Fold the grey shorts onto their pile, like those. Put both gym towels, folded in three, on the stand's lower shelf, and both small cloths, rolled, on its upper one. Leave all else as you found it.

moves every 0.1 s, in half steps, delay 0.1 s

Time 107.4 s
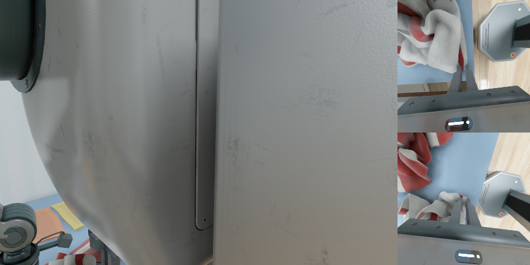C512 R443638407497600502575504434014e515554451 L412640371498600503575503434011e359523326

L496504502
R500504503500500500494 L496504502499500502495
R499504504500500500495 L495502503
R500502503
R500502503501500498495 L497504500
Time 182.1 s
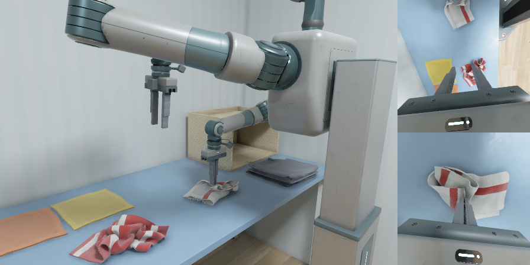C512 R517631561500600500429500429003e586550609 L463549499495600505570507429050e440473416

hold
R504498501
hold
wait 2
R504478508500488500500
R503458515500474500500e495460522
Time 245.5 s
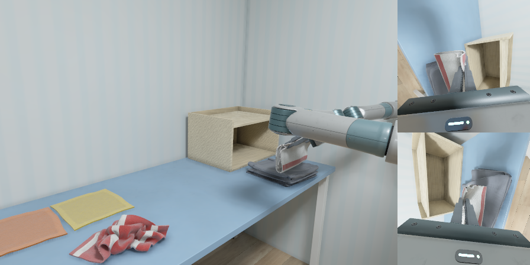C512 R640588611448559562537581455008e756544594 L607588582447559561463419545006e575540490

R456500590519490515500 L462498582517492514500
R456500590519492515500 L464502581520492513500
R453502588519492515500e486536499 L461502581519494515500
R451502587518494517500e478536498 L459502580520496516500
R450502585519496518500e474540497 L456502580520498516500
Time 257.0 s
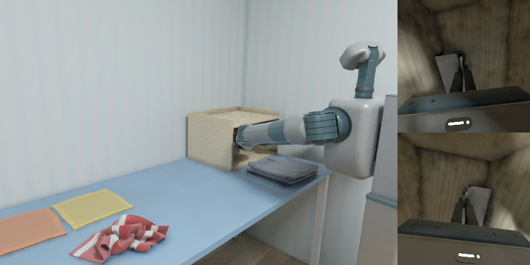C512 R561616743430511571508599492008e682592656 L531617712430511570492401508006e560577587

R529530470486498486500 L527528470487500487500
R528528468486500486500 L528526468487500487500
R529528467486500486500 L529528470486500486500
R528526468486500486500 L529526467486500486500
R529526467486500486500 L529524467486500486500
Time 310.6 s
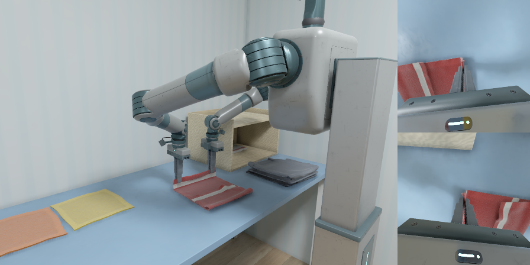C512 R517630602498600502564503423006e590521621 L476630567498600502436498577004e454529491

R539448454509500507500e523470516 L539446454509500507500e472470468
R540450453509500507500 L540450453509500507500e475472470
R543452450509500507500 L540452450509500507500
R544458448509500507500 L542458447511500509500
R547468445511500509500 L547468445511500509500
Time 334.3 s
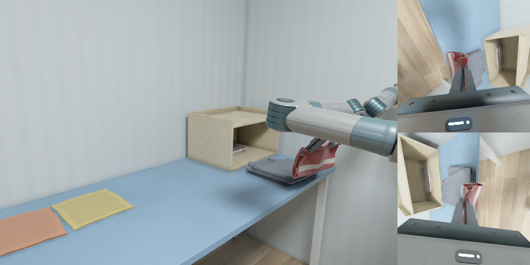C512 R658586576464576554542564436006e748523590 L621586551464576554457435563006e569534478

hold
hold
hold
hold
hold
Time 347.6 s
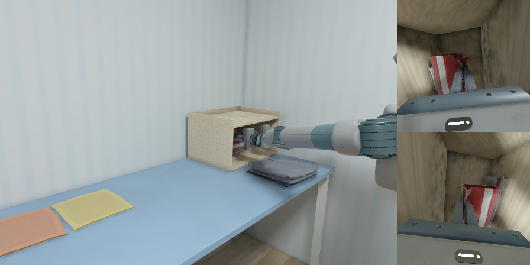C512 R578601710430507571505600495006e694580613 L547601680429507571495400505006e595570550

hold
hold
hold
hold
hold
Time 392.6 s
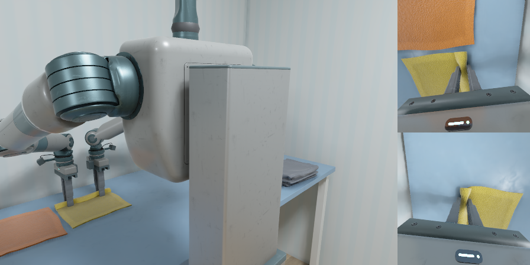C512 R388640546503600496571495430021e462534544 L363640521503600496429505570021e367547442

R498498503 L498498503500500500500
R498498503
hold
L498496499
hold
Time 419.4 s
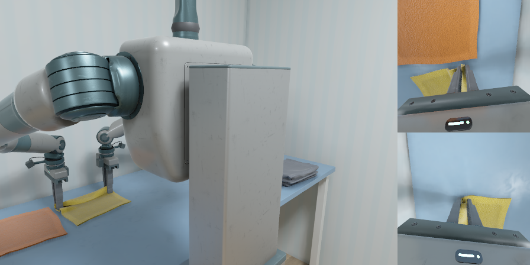C512 R395638552498600502571503429015e472530553 L357638512498600502429497571012e357542430

hold
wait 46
R504498498500500500495 L501498498500500500497
L501498498500500500505
R503496500
R501496498 L504496498
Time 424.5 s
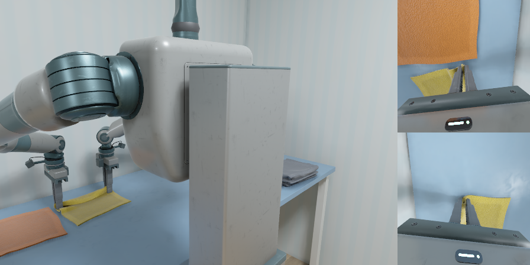C512 R395638552498600502571503429012e472530553 L357638512498600502429497571008e357542430

R501496498500500500495 L504496498500500500506
hold
hold
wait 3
R503494500505500504500 L500494497503500505500
R504492498508500506500 L500490497507500508500
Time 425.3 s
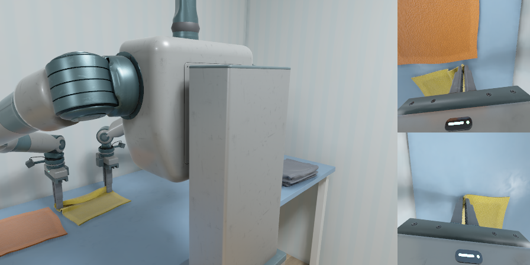C512 R395638552498600502571503429008e472530553 L357638512498600502429497571006e357542430

R504488498510502510500 L500488497510500510500
R504486498511500512500e511482512 L502486497511500512500
R503486500511500512500e510480510 L502486497511500512500
R504486498511500512500 L502486497511498512500
R504488498510500510500 L501486498513500510500
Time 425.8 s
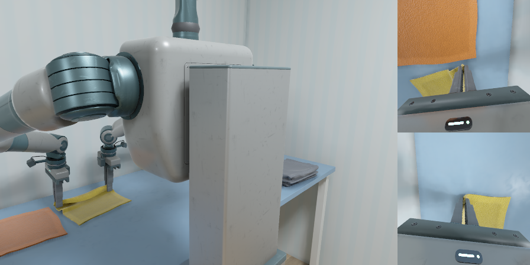C512 R396636552491599509570513430008e475526555 L357636512490599509430487570006e355540426

R504488498510500510500 L501488498511500509500
R502492497 L500490497508500506500
R502494497505500504500 L502494497
R501496498
hold
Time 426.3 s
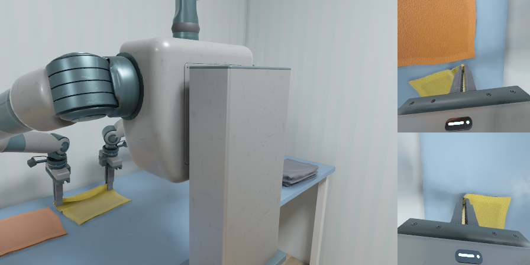C512 R396634551485598514569520431007e477524557 L357634512486598515431479569006e353540423

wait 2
R503494500502500501500 L500494500500500503500
R502492501 L498492499502500504500
R503490502503500502500 L497490500
R502488504 L497490498503500502500
R502488504502500504500 L496488499
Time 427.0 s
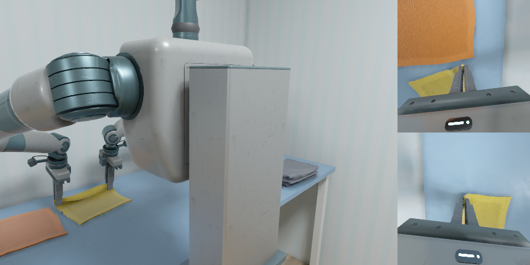C512 R396634552485598515569521431007e477523557 L357634512484598515431478569006e352539422

R502488504 L496488499503500502500
R502488504503502502500 L496488499
R502490504 L497490498
R503492502 L497492498500500503500
R504496501502500501500 L497494498
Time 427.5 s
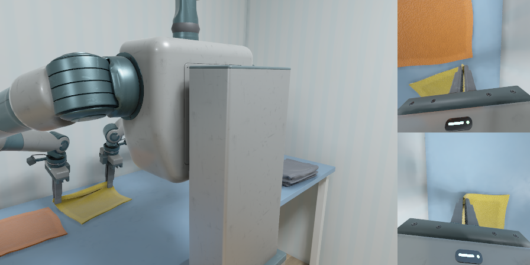C512 R396631553483597517568524431007e479522558 L356632512483597517431476569006e352539421

hold
hold
hold
hold
hold
R504500501509500507500 L500500497508500509500e498500493
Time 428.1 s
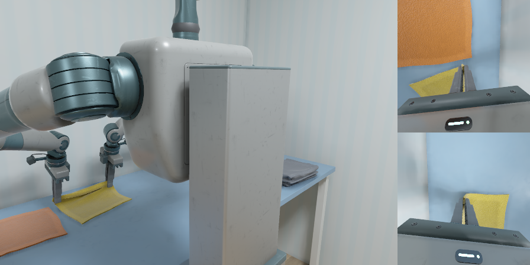C512 R396631553482597517568525431007e479522558 L356631512483597517431476569006e351538421

R506502499519500515500 L501500496516500518500
R507502498525500523500 L502502494524500524500
R507502495528500525500 L502500494527500527500
R505502497527500527500 L501502496529498528500
R504502498527500527500e516534502 L501502496529498528500
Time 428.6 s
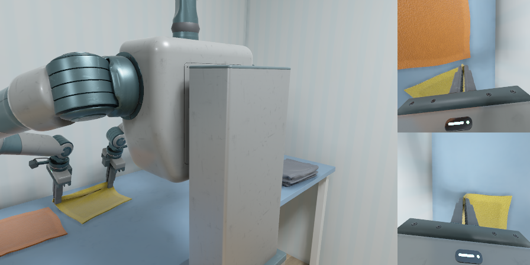C512 R396631552472592528565539435007e481523559 L356631512472592528435461565006e350540417

R506502499527500527500 L502502497528498530500
R505502497529500528500 L502502494526500528500
R507502495529500528500 L504502495526500528500
R507504495529500528500 L505504494529500528500e515546478
R507506495529502528500 L505504494529500528500
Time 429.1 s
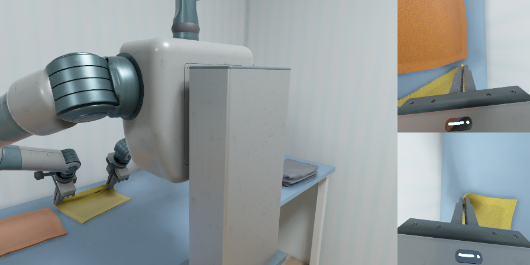C512 R396632552456578544555562445007e485531560 L356632512456578544445438555006e351548411

R507506495529502528500 L505504494529500528500
R508506493529500528500 L506506492529500528500
R508504493529500528500e506564479 L506506492527500527500
R508506493526500526500e503556480 L506506492526500526500
R508508493523500523500 L506506492523498523500
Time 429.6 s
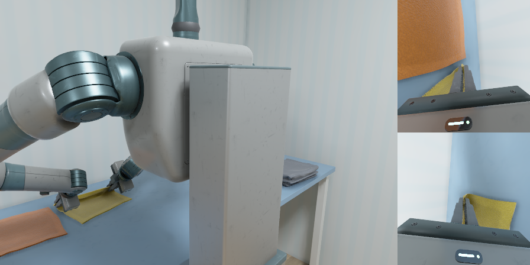C512 R397634551443558557541581459007e488544557 L357634511443558558459419541006e355559406

R507508495519500521500 L506508492519498521500
R508510496518500517500e512554479 L506510492516498518500
R505508497511500512500 L505506494513500513500
hold
R503500500
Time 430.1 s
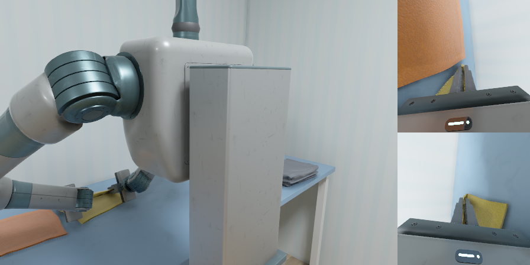C512 R398636550436542564530591470007e489554553 L358636510436542564470409529006e360567405

hold
hold
R503496500502502501503 L498496499500500500510
R503494502502502501509 L498494499
R502492501 L497492500497500500500
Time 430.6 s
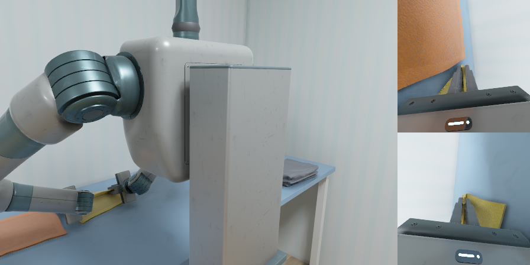C512 R398635550435540565528592471015e490555553 L358635510435540565471408528016e360568404

R500492500501500498500 L499492502
hold
hold
R501496498
hold
hold
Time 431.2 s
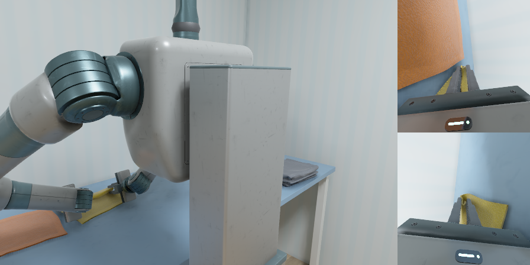C512 R398635550436540565529592472016e490555553 L358635510435541564471409529016e359567404

hold
R506498505 L498498493
R511498509 L493498489
R514498511 L490498487
R514498511 L488498486
R516498512 L488498486
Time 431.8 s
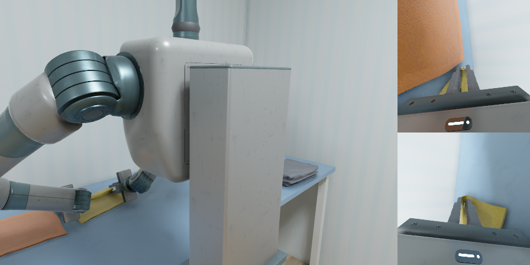C512 R400635552436540565529591472016e491554553 L356635509436541564471409529016e359566403

R516498512 L487498484e492492491
R516498512 L487498484e491490493
R516498512 L487496484
R516498512 L487496487
R514498511 L487496487
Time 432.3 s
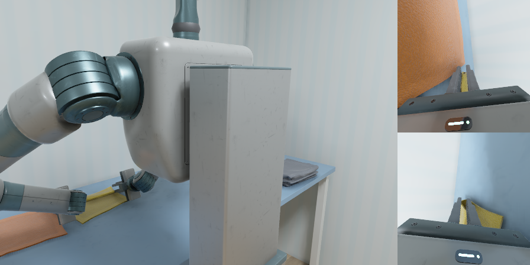C512 R402635555436540565529592472016e494554555 L354635506436541564471409529016e357565400

R511498509
hold
L500498497
hold
hold
hold
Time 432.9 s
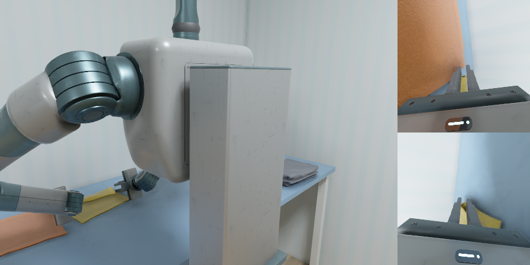C512 R404635556436540565529592472016e496553556 L352634504436541564471409529016e356564399

R501496498498500499504 L501496498498500499504
R500490500489500491500e494470511 L501492498490500490500
R500484500479500481504 L502484501482500481505
R498478499473500473500 L502480501474498474500
R499478494468500469505 L504480501470500471504
R498480493468500469500 L507482503469500468500
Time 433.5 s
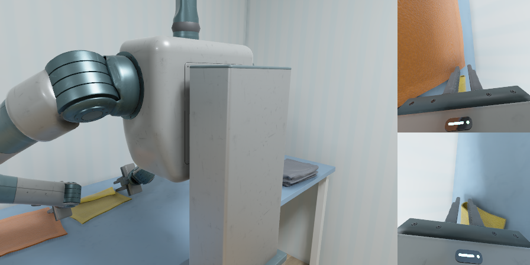C512 R404633556440551561536586464024e495547559 L352633504439551561464414536024e354559399

R497484490467500468504 L509484502469500468505
R497488488467500468500e473424512 L512486504469500468500
R496488486467500468504 L513486506468500469504e483434543
R494488485468500469500 L513488506467500468500
R494488485469500468505 L515488504467500468504
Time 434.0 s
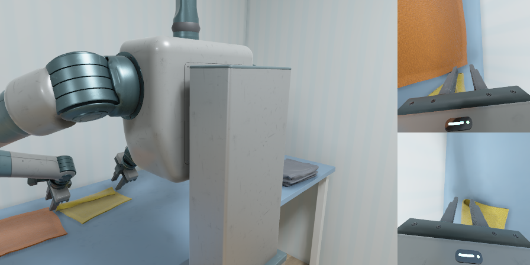C512 R403630555454576546553565446037e492531563 L353630505453575546447434553037e349546404

R496488486469500468500 L516490505468500467500
R494490485467500468504 L516490505469500468504
R494492485467500468500 L515494507469500468500
R494496485468502469504 L517496508469500468505
R492496484468502469500 L517498508468500467500
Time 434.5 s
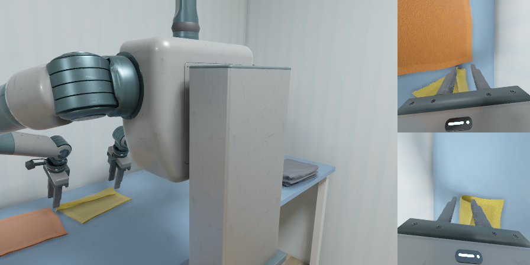C512 R401629552473592527565538435046e485519562 L356629507472592527435461565045e348536413

R494500482468500469504 L518498507468500467504
R494498482467500468500 L518498507468500469500
R494498482470500471500 L518498507470500471500
R495498483478500480500e462518474 L515496504479500478500
hold
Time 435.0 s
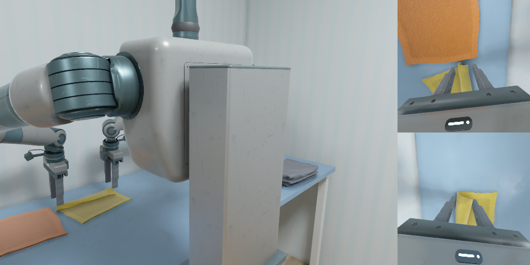C512 R399629550495600505570507429054e477519557 L359629509494600505430493571054e352533425

R502496494495500496500
hold
hold
hold
R519500492502496501497 L526498487502494501497e497496498
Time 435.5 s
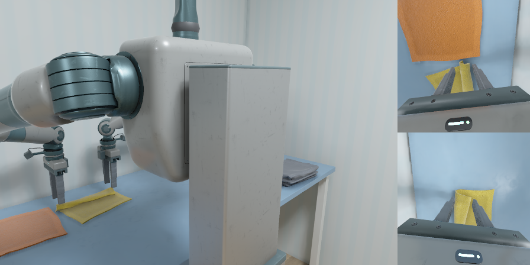C512 R399628548500600500570500429054e474520556 L360629509500600500430500571054e353534428

R537500483502490501500 L551498472502490504495
R550498476503486502500 L569498458502486504500
R555498472503486502496 L576498453503486502500
R555502472502486504500 L576502453503486502500
R555508472502486504500 L577506454503486502497
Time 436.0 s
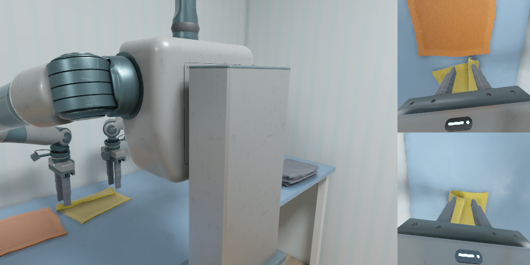C512 R406628546499600501575502433047e479518559 L369629504498600501425497566049e351533424

R554514474503486502500e527500514 L577514454502488501500
R552518473502486501500e524500512 L576518456502488501500e502518494
R552520473502488501500 L576520456500488500500
R551520474502488501497 L571520457500488500500
R536514480500492503497 L552514470500492500500
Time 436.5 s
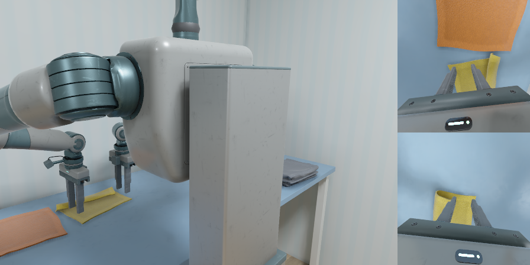C512 R415631541497600503580504440047e486517562 L383631495496600503420495559046e351536421

R522508489500496500500 L529508482
hold
hold
R501498498
hold
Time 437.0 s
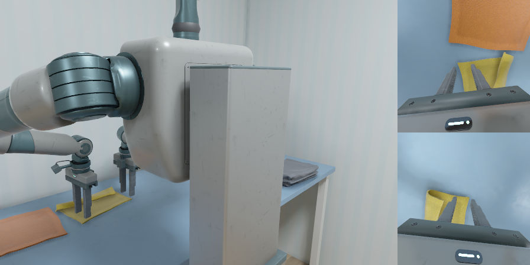C512 R421634538496600503583505444044e488518563 L391634491495600503417495556046e351539421

hold
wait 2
R500508497 L500508497
R498520496 L498518496
R497528495 L498528496
R495530493 L498528496
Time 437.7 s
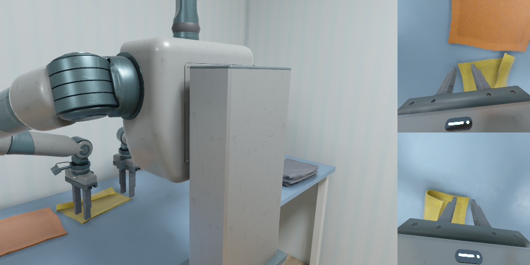C512 R421636538496600503583505444044e488519563 L390635491496600503417495556046e351539420

R497520495500500503500 L500522497
hold
R501502498
hold
hold
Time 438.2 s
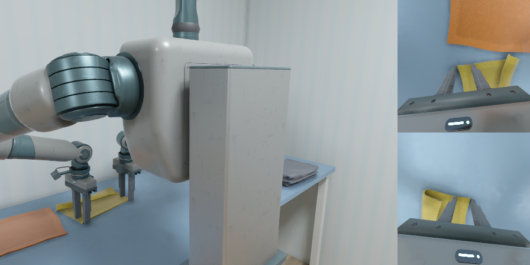C512 R420639537495600503583506444044e487522562 L390639491496600503417495556046e352542420

hold
R501500498 L501500498
L501502498
R501502498 L501504498
L501504498
L501504498
R501500498 L501504498
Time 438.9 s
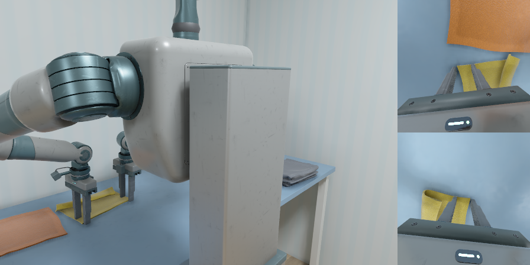C512 R420640537495600503583506444044e487522562 L390640491496600503417495556046e352542420

L501504498
R501502498
hold
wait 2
R501500498500500500497 L500502500500500500495
R500502500
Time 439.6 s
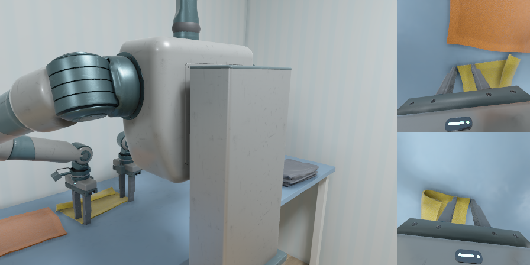C512 R420640537495600503583506444044e487523562 L390640491495600503417494556046e353543420

R500502500498500499497 L498502499500500500496
R499502502
R499502502500500500496 L498504499498500499496
hold
R499502502501500498496 L498502499498500499496
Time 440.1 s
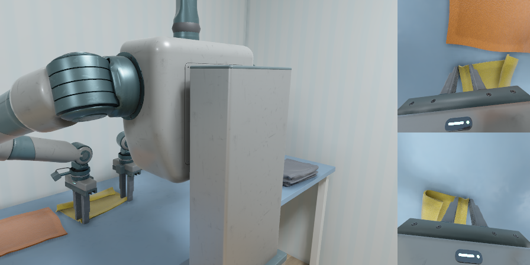C512 R420640538495600503583506444034e487523562 L390640491495600503417494556033e352543420

L497502500500500500500
R499502502500500500496 L497504500500500500497
R499502502500500500500
R500502500500500500497 L497502500500500500496
R499502502
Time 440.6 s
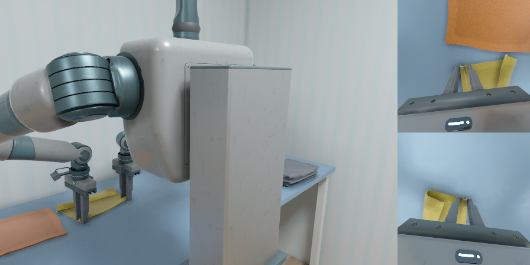C512 R419640538495600503583506444025e487523562 L389640491495600503417494556026e353543420

hold
hold
L498504499
hold
hold
R500502500500500500495 L498502499500500500495
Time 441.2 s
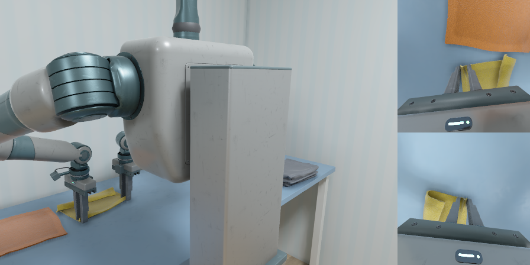C512 R419640538495600503583506444022e486523562 L389640491495600503417494556022e352543420

L497502500
R499502502500500500494 L497504500498500499495
R499502502
R499502502500500500496 L497502500500498500497
L496502499
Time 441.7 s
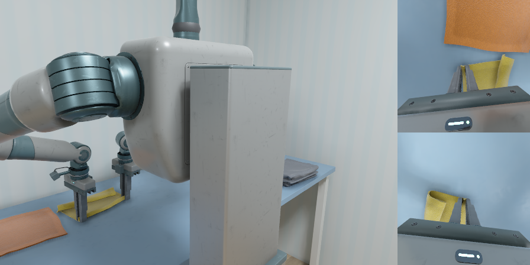C512 R418640538495600503583506444008e486523562 L388640492496600503417495556009e352542420

R499502502500500500497 L496502499500500500497
R499502502
R499502502
R499502502 L498502499
hold
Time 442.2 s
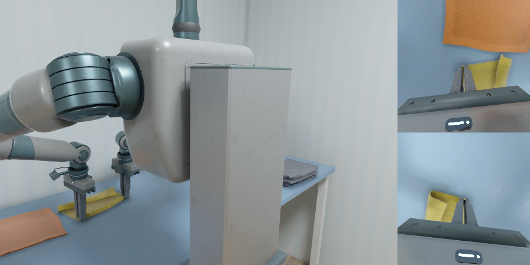C512 R418640539495600503583506444005e486523562 L388640492496600504417494556006e352542420

R500502500501500498508
hold
hold
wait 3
R500494500 L497496498
R499488502 L497490498
